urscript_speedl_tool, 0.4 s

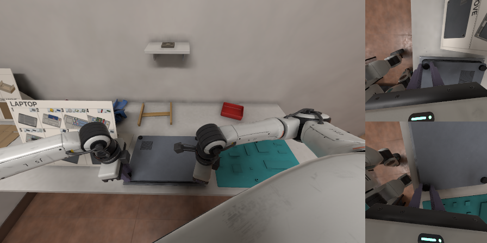R 72 521 186, 0 100 0, 29 0 96, 25. L -222 521 191, 0 100 0, -16 0 99, 25. Base. Head -24 47. Camera 1368, 0 73 68, 100 0 0

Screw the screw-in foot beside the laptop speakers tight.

speedl(in_tool([0.000, 0.000, 0.000, -0.02, 0.00, -2.12]), a=5) # right
rq_move(206) # right
speedl(in_tool([0.001, 0.000, -0.001, 0.00, -0.01, -2.14]), a=5) # left
rq_move(204) # left
set_base([0.000, 0.000, 0.000])
set_head([0.00, 0.00])
